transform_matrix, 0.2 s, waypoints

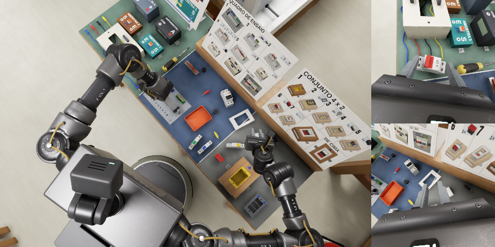R 563 -283 1061, 64 30 -71, 42 -91 0, 24. L 542 336 943, 38 60 -71, 85 -53 0, 68. Base. Camera 218 -131 2184, 17 12 -98, 55 -83 0
right matrix: 0.641 0.424 0.639 0.563 0.304 -0.906 0.296 -0.283 0.705 0.004 -0.710 1.061; gripper: 0.024
left matrix: 0.379 0.845 0.376 0.542 0.595 -0.534 0.600 0.336 0.708 -0.004 -0.706 0.943; gripper: 0.068
base: 0.000 0.000 0.000

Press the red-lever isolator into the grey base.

right matrix: 0.641 0.424 0.640 0.562 0.304 -0.906 0.296 -0.283 0.705 0.005 -0.709 1.061
left matrix: 0.379 0.845 0.378 0.545 0.595 -0.535 0.599 0.342 0.708 -0.002 -0.706 0.924
